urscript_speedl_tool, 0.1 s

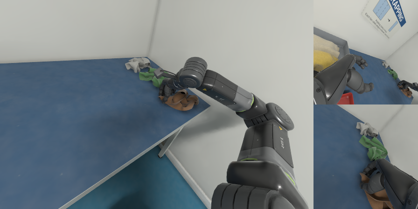R 115 322 413, 0 100 -1, -18 1 98, 18, tips 15 28 125, 24 62 126, 6 61 125, -10 40 66, -21 39 60. L -431 166 48, 79 26 56, 58 0 -81, 56, tips 15 -12 124, 24 -83 125, 6 -82 125, -10 -40 66, -21 -39 60. Base. Head -42 26. Camera 1118, 17 66 73, 97 -25 0

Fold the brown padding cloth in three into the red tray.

speedl(in_tool([0.000, 0.000, 0.000, 0.00, 0.00, 0.00]), a=5) # right
rq_move(240) # right
set_thumb([0.000, 0.018, -0.007]) # right
set_index([0.001, -0.027, -0.008]) # right
set_middle([0.000, -0.015, 0.001]) # right
set_ring([0.000, 0.000, 0.000]) # right
set_little([0.000, 0.000, 0.000]) # right
speedl(in_tool([0.000, 0.000, 0.000, 0.00, 0.00, 0.00]), a=5) # left
rq_move(107) # left
set_thumb([0.000, 0.000, 0.000]) # left
set_index([0.000, 0.000, 0.000]) # left
set_middle([0.000, 0.000, 0.000]) # left
set_ring([0.000, 0.000, 0.000]) # left
set_little([0.000, 0.000, 0.000]) # left
set_base([0.000, 0.000, 0.00])
set_head([0.00, 0.00])
